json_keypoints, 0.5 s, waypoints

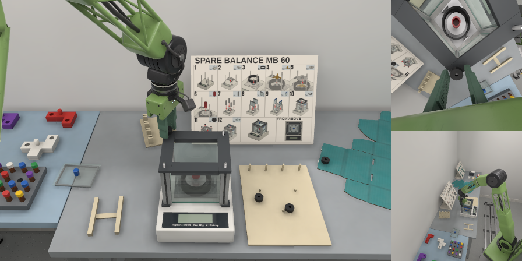R 701 24 203, -1 0 -100, -99 -14 0, 33. Base. Camera 141 -451 814, 64 44 -64, 56 -83 -1
{"arm": {"points": [701.7, 23.7, 323.4, 727.3, 27.5, 203.3, 675.0, 20.3, 203.6]}, "base": [0.0, 0.0, 0.000]}

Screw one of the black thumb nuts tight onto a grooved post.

{"arm": {"points": [701.7, 24.3, 323.5, 716.1, 45.8, 203.3, 686.1, 2.3, 203.6]}}
